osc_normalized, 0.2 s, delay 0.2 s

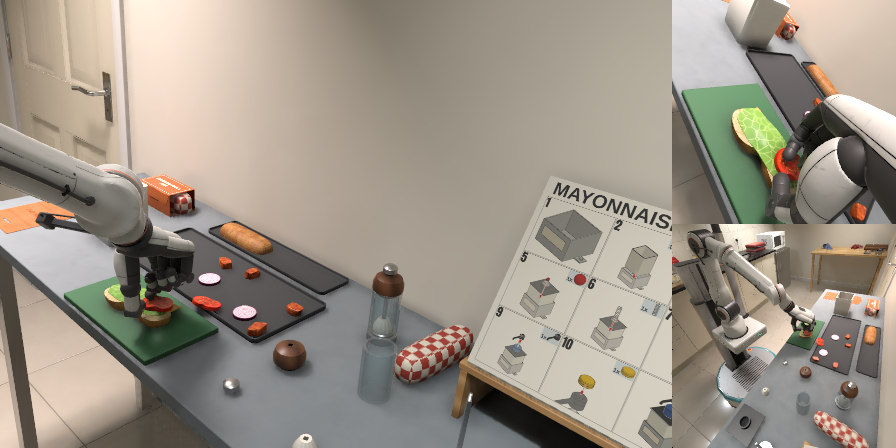R 498 206 41, 1 0 -100, 72 69 1, 8, tips 25 46 155, 25 88 157, 9 61 106, -14 57 94, -30 56 85. Base. Camera 176 -710 632, 57 72 -40, 80 -59 8

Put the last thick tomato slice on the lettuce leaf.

[0.024, 0.008, 0.057, 0.000, 0.000, 0.000, 0.89, 0.000, 0.000, 0.000, 0.000, 0.000, 0.000, 0.000, 0.000, 0.000, 0.000, 0.000, 0.000, 0.000, 0.000, 0.000, 0.000, 0.000, 0.000]
